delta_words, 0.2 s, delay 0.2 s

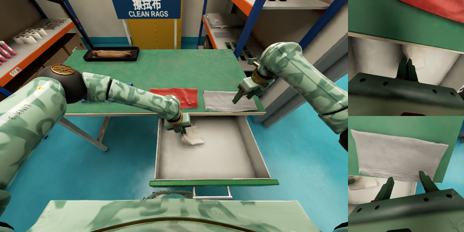R 315 399 364, -1 99 11, 94 -3 33, 67. L 47 534 265, 32 95 0, 95 -32 2, 3. Base. Head 0 56. Camera 1261, 0 83 56, 100 0 0

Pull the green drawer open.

R left 18 down 8 away 29 tipnear 5 cw 14 tipleft 1 L left 13 down 19 tipright 1 close 3
